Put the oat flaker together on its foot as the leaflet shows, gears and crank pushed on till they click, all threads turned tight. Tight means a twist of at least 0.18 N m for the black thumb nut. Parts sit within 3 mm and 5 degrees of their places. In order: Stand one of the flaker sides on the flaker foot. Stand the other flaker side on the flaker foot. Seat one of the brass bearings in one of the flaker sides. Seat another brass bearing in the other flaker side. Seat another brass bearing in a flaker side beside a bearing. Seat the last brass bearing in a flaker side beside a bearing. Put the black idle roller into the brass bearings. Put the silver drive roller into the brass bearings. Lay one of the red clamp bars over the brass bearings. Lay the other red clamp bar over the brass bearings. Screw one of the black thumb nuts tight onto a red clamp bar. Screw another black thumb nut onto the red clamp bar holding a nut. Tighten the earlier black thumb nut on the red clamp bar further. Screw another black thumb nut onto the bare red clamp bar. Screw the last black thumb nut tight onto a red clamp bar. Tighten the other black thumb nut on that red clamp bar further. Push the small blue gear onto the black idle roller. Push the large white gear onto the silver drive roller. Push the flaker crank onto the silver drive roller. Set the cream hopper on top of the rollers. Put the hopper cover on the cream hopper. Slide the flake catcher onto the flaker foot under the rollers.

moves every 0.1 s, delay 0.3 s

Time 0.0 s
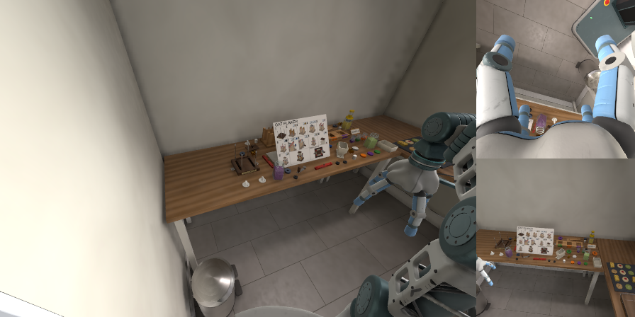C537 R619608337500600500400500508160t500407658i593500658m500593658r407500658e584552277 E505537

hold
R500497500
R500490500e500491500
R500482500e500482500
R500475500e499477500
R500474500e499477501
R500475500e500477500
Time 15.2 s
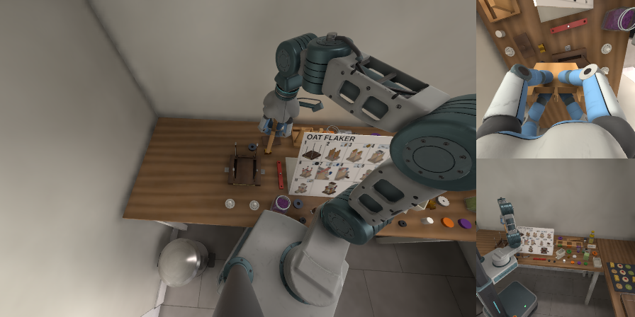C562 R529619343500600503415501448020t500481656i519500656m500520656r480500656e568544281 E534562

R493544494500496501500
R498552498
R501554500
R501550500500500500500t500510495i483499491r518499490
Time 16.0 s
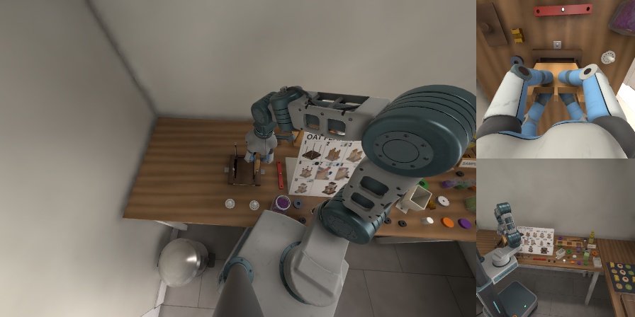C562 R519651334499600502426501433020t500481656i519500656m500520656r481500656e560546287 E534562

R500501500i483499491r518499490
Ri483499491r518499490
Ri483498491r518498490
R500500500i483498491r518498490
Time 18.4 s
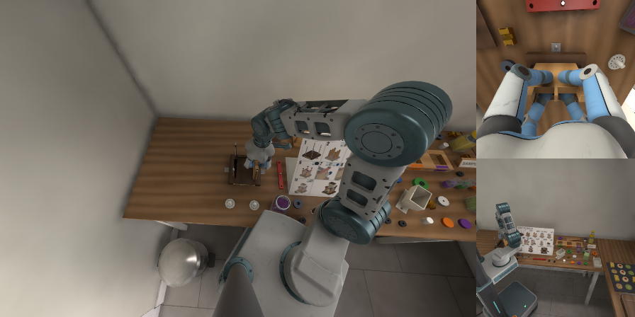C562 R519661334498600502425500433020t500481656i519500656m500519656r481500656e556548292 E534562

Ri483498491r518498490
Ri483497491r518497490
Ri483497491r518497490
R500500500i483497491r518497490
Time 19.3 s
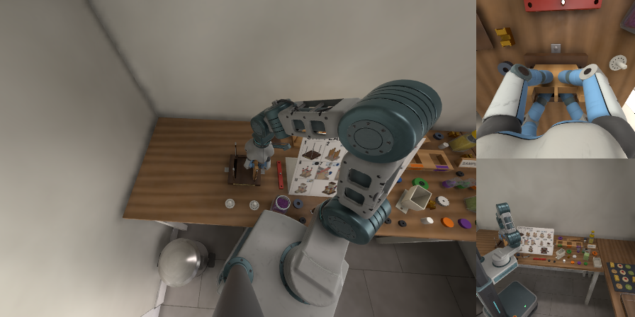C562 R519664334498600500425499433020t500481656i519500656m500519656r481500656e555549294 E534562

Ri483497490r518497490
Rt500508496i487498493m500487493r514498493
Rt500503499i495499498m500495498r505499498
Rt500499500i501500500m500501500r499500500
Rt500497500i503500500m500503500r497500500
Rt500495500i505500500m500505500r495500500
Rt500491501i509500501m500509501r491500501
Rt500490501i510500501m500509501r490500501
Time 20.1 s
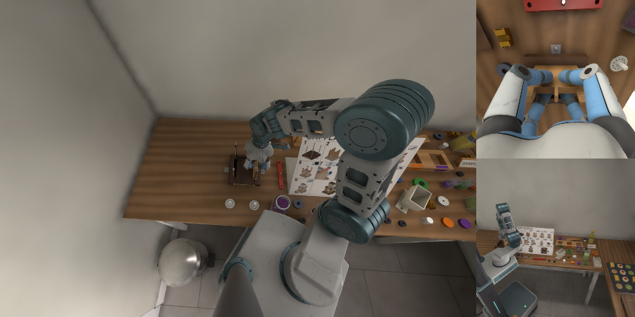C562 R519665335499600500425499433021t500480656i520500656m500520656r480500656e554550295 E534562

Rt500494501i506500501m500506501r494500501
hold
hold
hold
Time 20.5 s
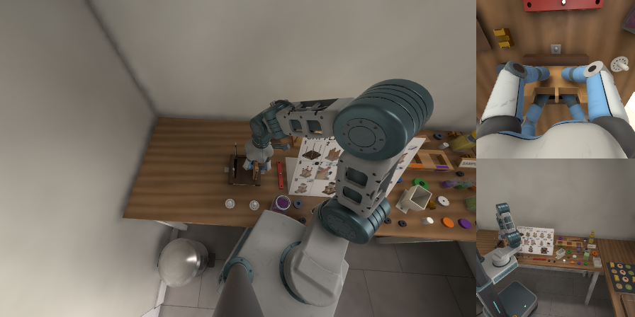C562 R519665334499600499425499433038t500471657i528500657m500528657r472500657e554550295 E534562

hold
hold
hold
R500495500t500501500
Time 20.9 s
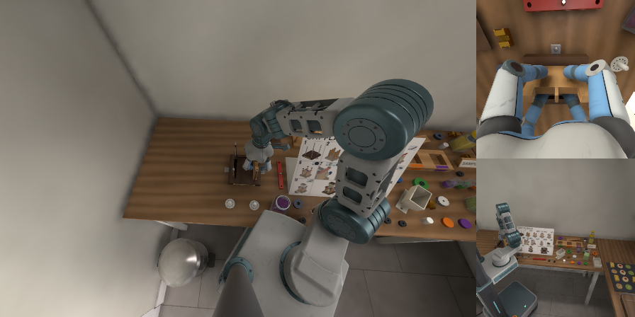C562 R519665334499600499425499433043t500469657i531500657m500531657r469500657e554550295 E534562

R500489500t500502499i496500499m500496499r505500499
R500480500t500499500i501500500m500500501r500500501
R500472500t500504499i494500498m500493498r506500498
R501463501t500508497i488500495m500488495r512500495
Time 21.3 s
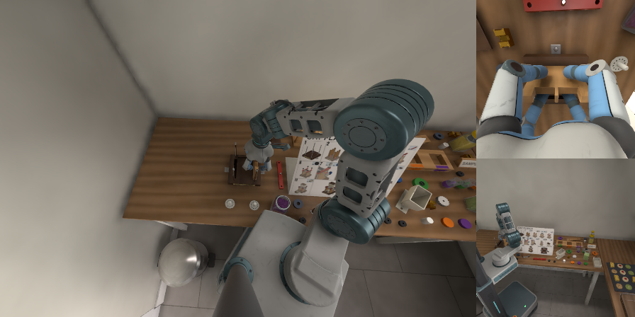C562 R519664334499600499425499433043t500469657i531500657m500531657r469500657e554550294 E534562

R503459503t500498501i502500501m500501500r499500500
R509464512t500497502i505500502m500506502r494500502
R516473522t500495502
R524486533500499499500
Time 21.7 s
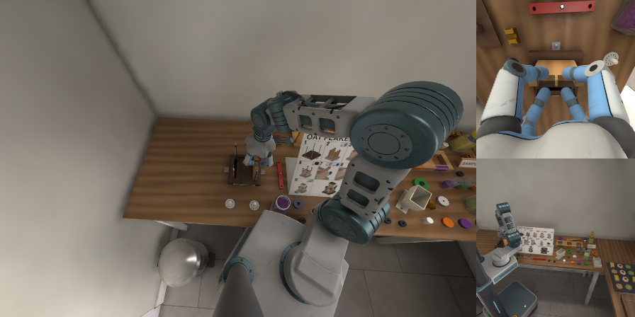C562 R519653335499600500425499433033t500473656i526500655m500525656r475500656e558547289 E534562

R530495540
R533500543
R534501544
R533501543
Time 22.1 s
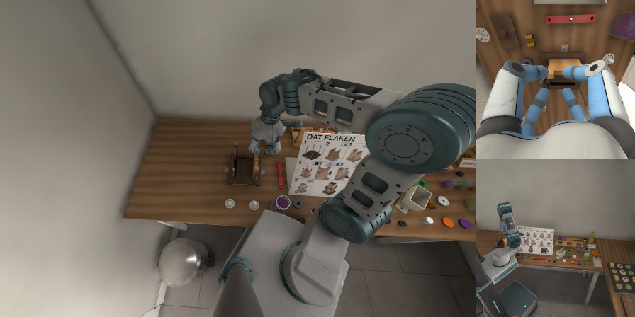C562 R525641343499600500426499433041t500470657i530500657m500530657r470500657e562546289 E534562

R535501540
R539502531
R545504522
R550505513
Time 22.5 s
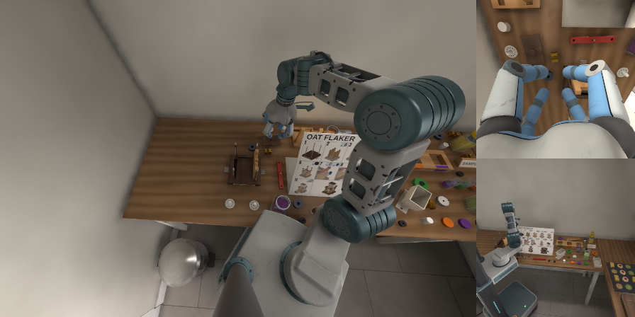C562 R539641362499600499426499432042t500469657i530500657m500530657r469500657e564550299 E534562

R552506507501499499500
R554507504e526506499
R552508503
R545512502
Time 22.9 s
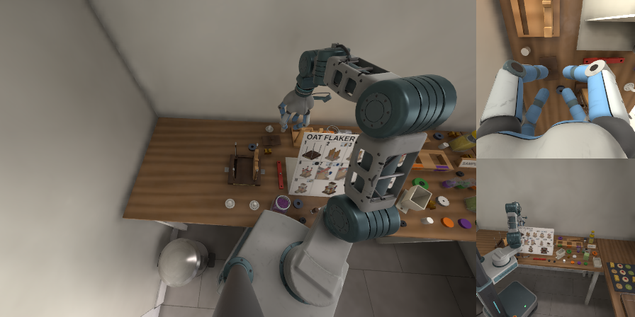C562 R558643372499600499426499432042t500469657i530500657m500530657r469500657e570554305 E534562

R534516502
R519516501
R508513501
R502508500
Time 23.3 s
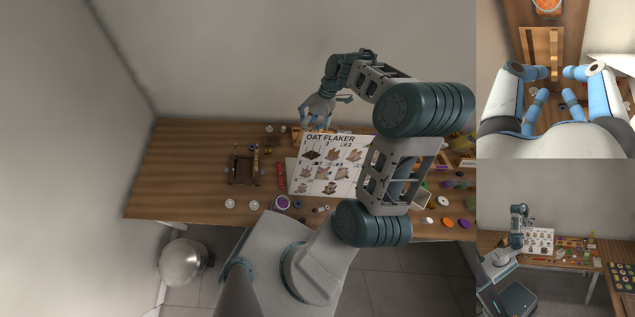C562 R579647374500600500427500432042t500469657i530500657m500530657r469500657e580557306 E534562

hold
hold
hold
hold
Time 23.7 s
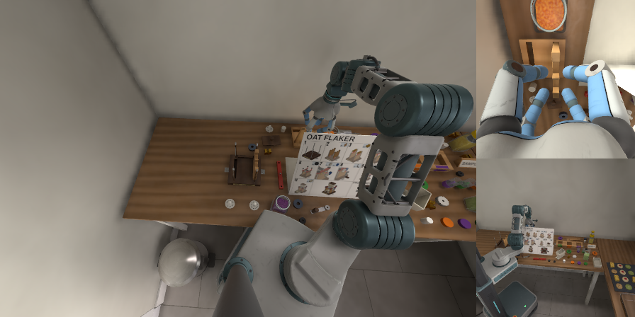C562 R585652374500600500427500432042t500469657i530500657m500530657r469500657e583559308 E534562

hold
R500503500
R500508500
R500515500
R500519499
R500520499
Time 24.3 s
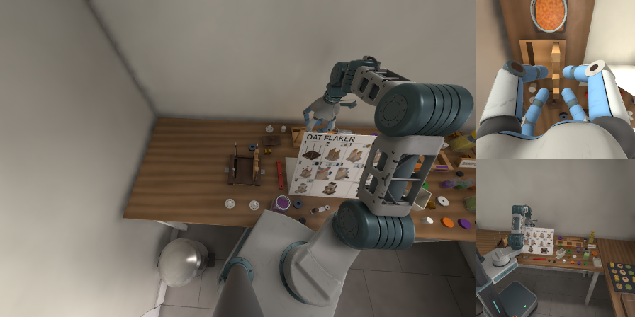C562 R585653374500600500427500432042t500469657i530500657m500530657r469500657e582559308 E534562

R500518500
R500514500
R500509500
hold
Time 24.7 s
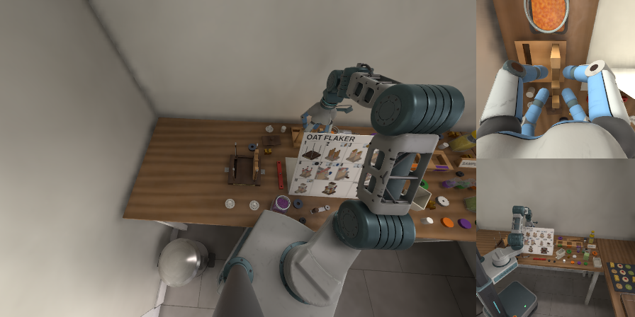C562 R585660374500600500427500432042t500469657i530500657m500530657r469500657e583561310 E534562

R500501500
hold
hold
Rt500511500i489500500m500488500r512500500
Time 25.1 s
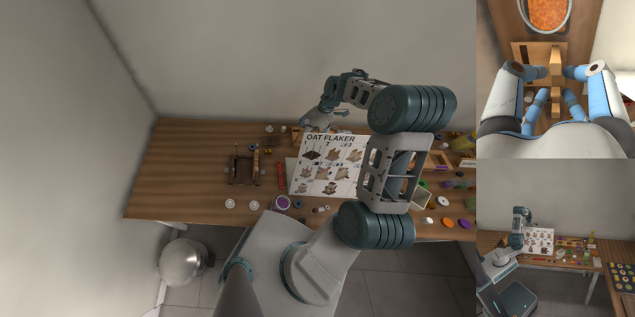C562 R585664374500600500427500432042t500469657i530500657m500530657r469500657e583563312 E534562

hold
Rt500512500i489500500m500488500r512500500
Rt500502499i498500499m500497498r503500498
Rt500505496i491500495m500490494r510500494
Rt500510493i482500490m500481489r518500489
Rt500513493i479500488m500479488r521500488
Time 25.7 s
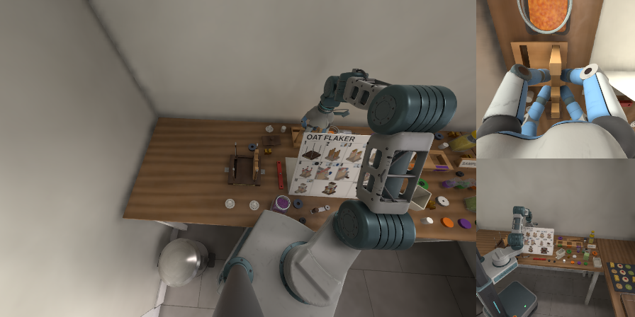C562 R585664374500600500427500432023t500479658i522500658m500521658r479500658e583563312 E534562

Ri481500490m500480489r519500490
Rt500511495
hold
hold
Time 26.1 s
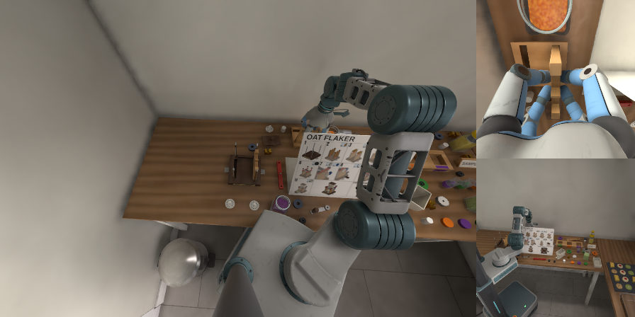C562 R585664374500600500427500432020t500481655i519500656m500519656r481500656e583563312 E534562

R500496500
R500490500
R499482499500501500500
R497475498500503500500
R492467496500507500500
R487461494500512500500
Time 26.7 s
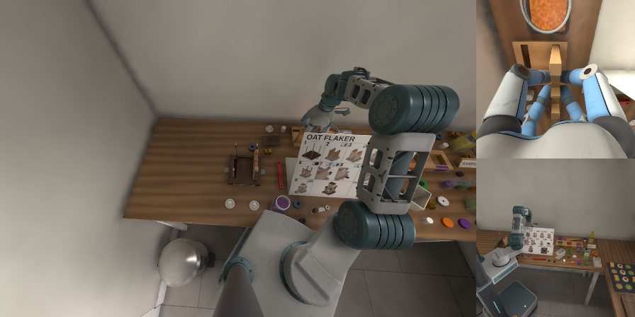C562 R585662374500600500427500432020t500481656i519500656m500519656r481500656e583562311 E534562

R481457492500516500500
R479455491500518500500
R478454491500519501500
R477455491500520501500
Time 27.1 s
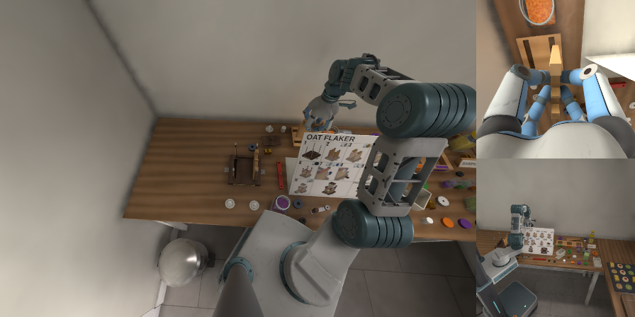C562 R581647372500600501418501442020t500481656i519500656m500519656r481500656e581556305 E534562

R476458490499520500500
R473464489499519500500
R466475486499519501500
R460486483500520501500
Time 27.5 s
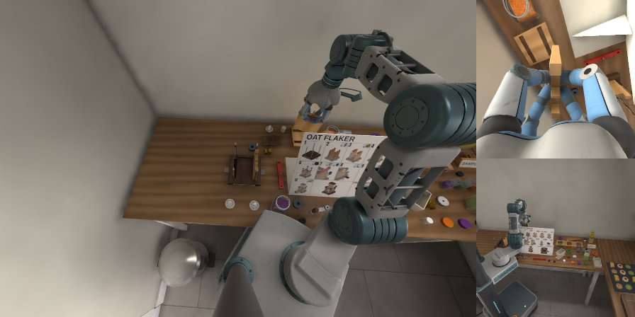C562 R571628368500600502405500468020t500481656i519500656m500519656r481500656e577550297 E534562

R456494481500520500500
R453498480500519500500
R452500480499519501500
R453500480499520501500
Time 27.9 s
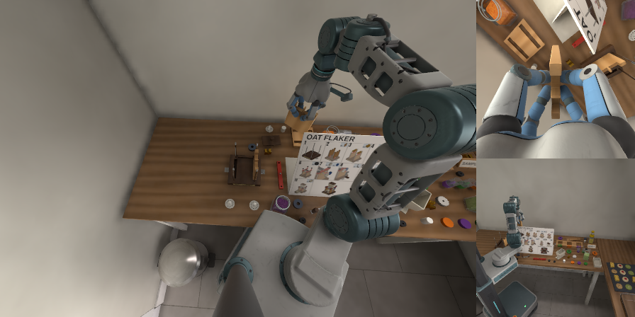C562 R556619362500600502400500497020t500481656i519500656m500519656r481500656e571547291 E534562

R453500479500520501500
R453499479500520501500
R453499479500520501500
R453500480499520501500
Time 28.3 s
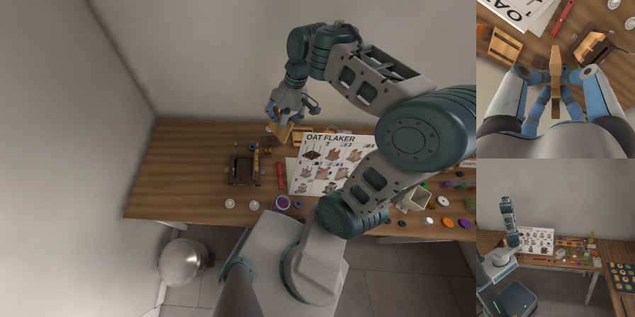C562 R536618353500600502403500525020t500481656i519500656m500519656r481500656e565545287 E534562

R453500480499519501500
R454500480500519500500
R457504481500518500500
R461510483500516501500
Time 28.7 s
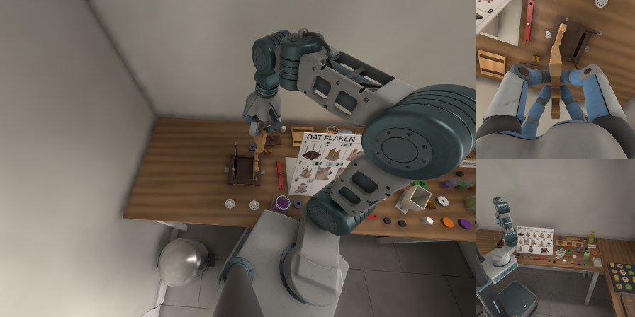C562 R516618344500600502415499552020t500481656i519500656m500519656r481500656e559544285 E534562

R473524489500511501500
R485538494500507501500
R494549497
R499554499
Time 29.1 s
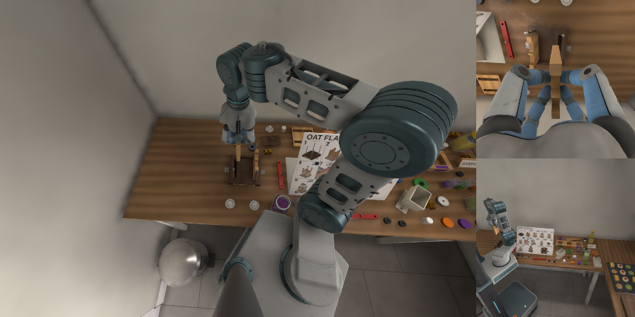C562 R498622336500600502430499572020t500481656i519500656m500519656r481500656e550544286 E534562

R501553500
R502549501
R502538501
R502525500
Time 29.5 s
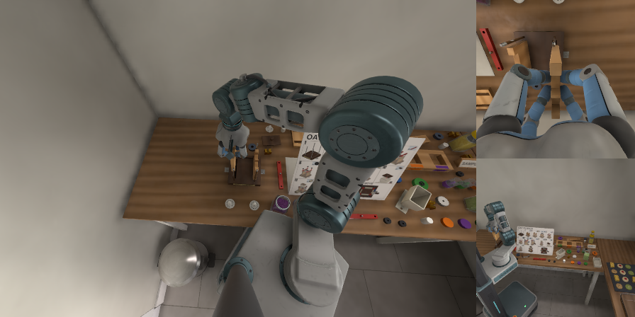C562 R495643335500600502434499575020t500481656i519500656m500519656r481500656e544546290 E534562

R501512499
hold
hold
hold
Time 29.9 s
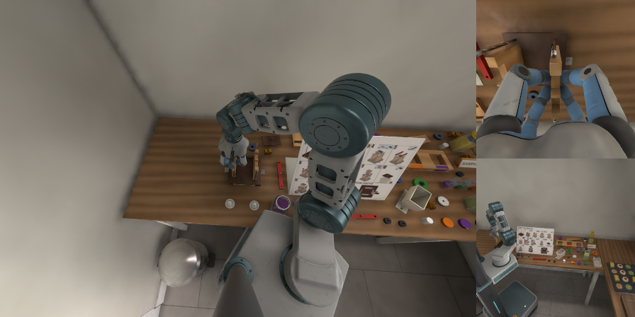C562 R496657335500600502433499575020t500481656i519500656m500519656r481500656e539548295 E534562

R502501501
R503502502
R502502502500500501500
R501501501
hold
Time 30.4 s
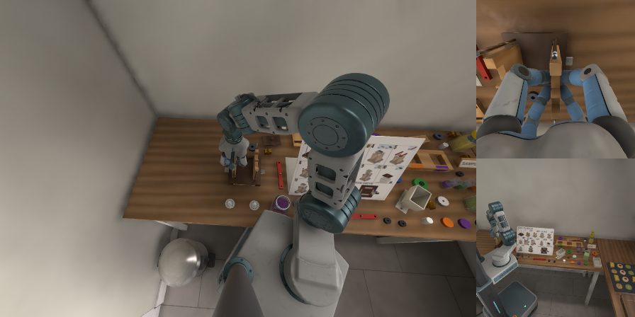C562 R496658335500600502433498574020t500481656i519500656m500519656r481500656e538549296 E534562

hold
R500500500
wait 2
R500502499
R500504499500499499500
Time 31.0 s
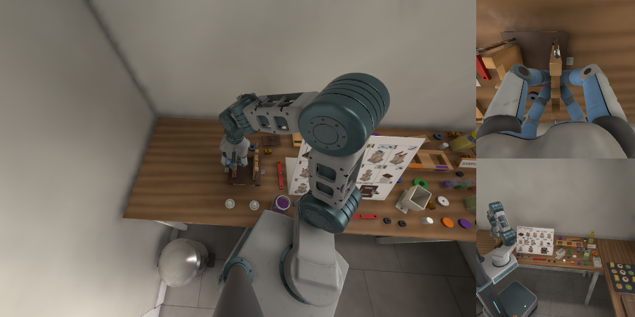C562 R496659336499600502433498574020t500481656i519500656m500519656r481500656e539549296 E534562

R500504499
R499503499
R500502498
R500502498
hold
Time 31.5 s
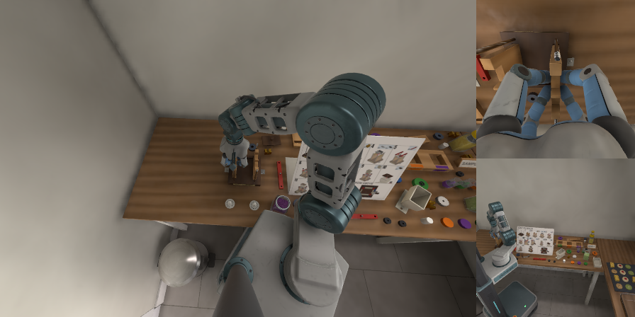C562 R496660336499600502433498574020t500481656i519500656m500519656r481500656e538549297 E534562

R500501499499500500500
R500503500498500500500
R500504502
R500503501
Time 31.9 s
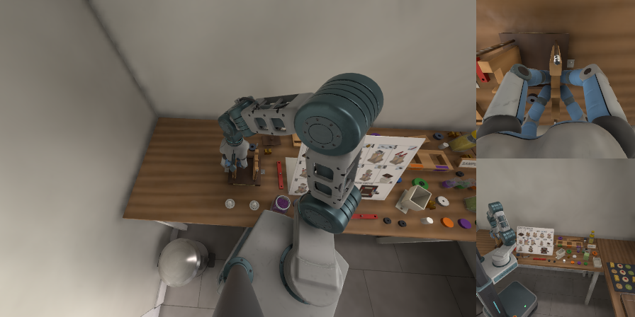C562 R496661335500600502433498574020t500481656i519500656m500519656r481500656e537549297 E534562

hold
hold
hold
R500504501499500500500
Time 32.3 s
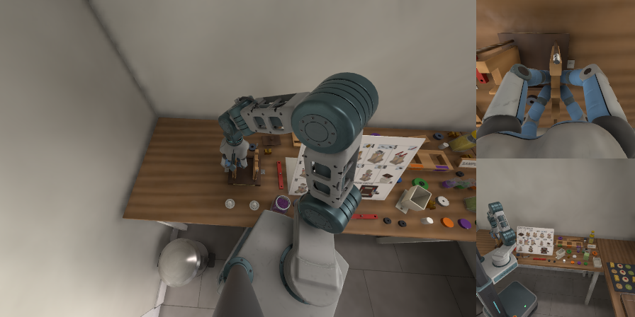C562 R496662335500600500433500574020t500481656i519500656m500519656r481500656e537550298 E534562

R500508502498501500500t500510495i481500489
R500506501
R500502500
hold
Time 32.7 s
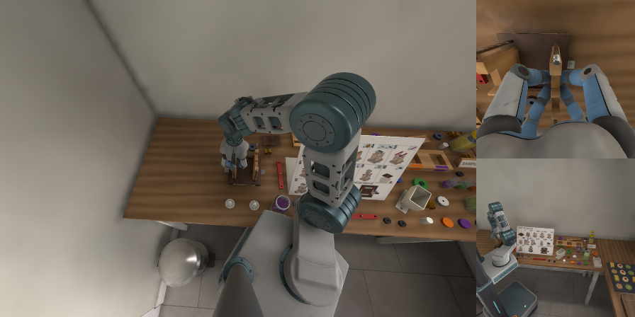C562 R496664336500600499433500574020t500481656i519500656m500519656r481500656e536551299 E534562

hold
Rt500505498i490500495m500490495r509500496
Rt500501500i499500500m500501500r499500500
Rt500498500i502500500m500502500r498500500
Rt500496500i504500500m500504500r496500500
Rt500491500i508500500m500508500r492500500
Rt500490501i510500501m500510501r490500501
Rt500493501
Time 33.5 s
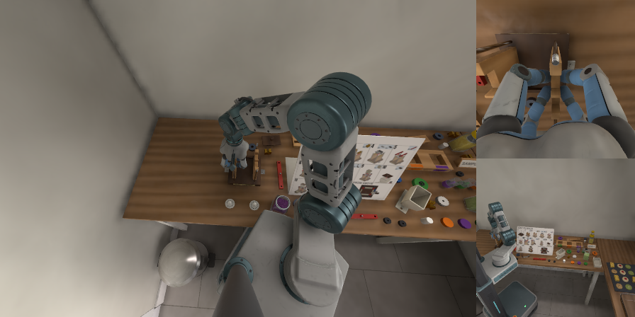C562 R496665336500600499433501575023t500479656i521500656m500521656r479500656e535551300 E534562

Ri504500501m500504501r496500501
hold
hold
R500495500t500497500i503500500m500503500r497500500
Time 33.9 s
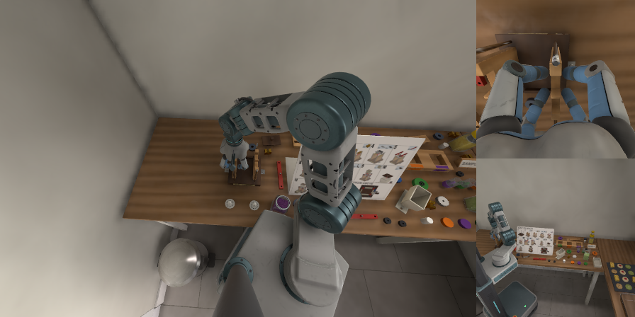C562 R496665336500600498433501575042t500469657i530500657m500530657r470500657e535551300 E534562

R500489500t500497501
R500479500501501500500
R500470500502502499500
R500459500504504497500
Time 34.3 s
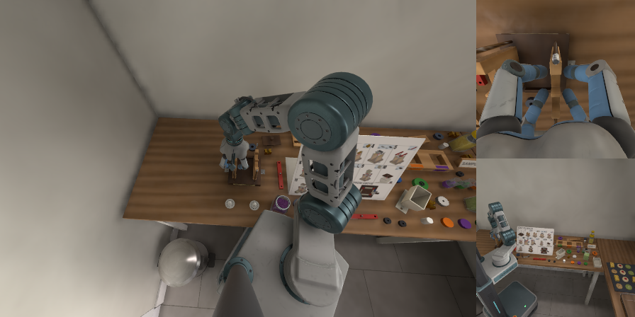C562 R496663336500600498433501575046t500467657i532500657m500532657r468500657e536551300 E534562

R500452499507507496500
R500447499509510495500
R502447498509511494500
R512456496508511495500
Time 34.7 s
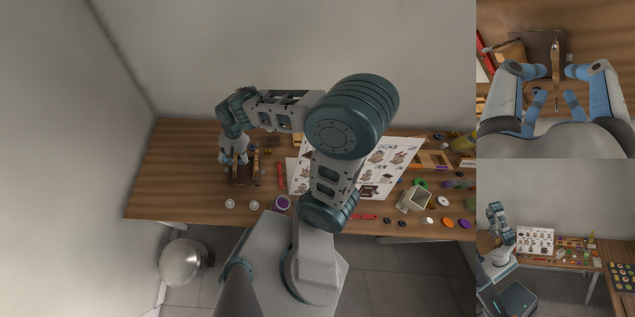C562 R496649336502600503437499577049t500466658i534500657m500534657r466500657e540548294 E534562

R524468494506511497500
R539482492504511499500
R550493490502511500500
R556499489501511501500
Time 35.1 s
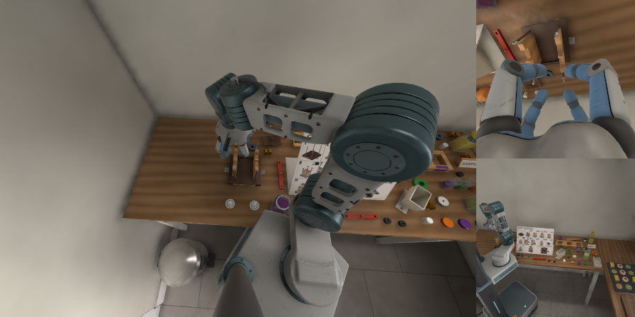C562 R500629335509599515449492586049t500466658i534500657m500534657r466500657e546544284 E534562

R557500489501511501500
R556500489501511501500e543503477
R556500489501511501500
R557500489501511501500
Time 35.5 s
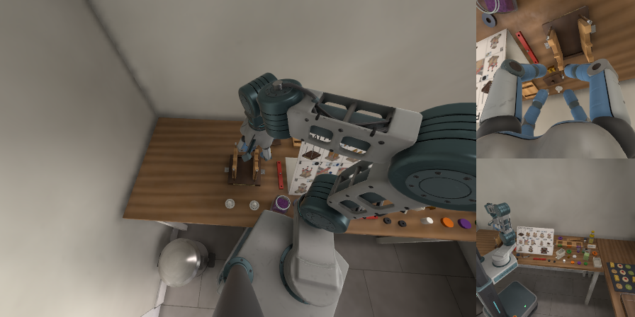C562 R521626331510598516464488592049t500466658i534500657m500534657r466500657e562543275 E534562

R556500489501511501500
R555500489501511501500
R556500489501511501500
R556500489501511501500
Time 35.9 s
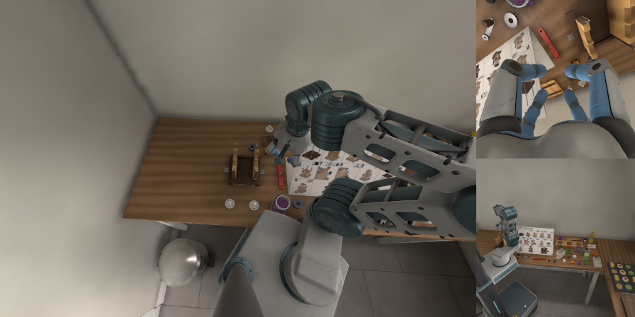C562 R545626327511598517479486597049t500466658i534500657m500534657r466500657e579545264 E534562

R556500489501511501500
R556500489501511501500
R556500489501511502500
R555500489501511502500
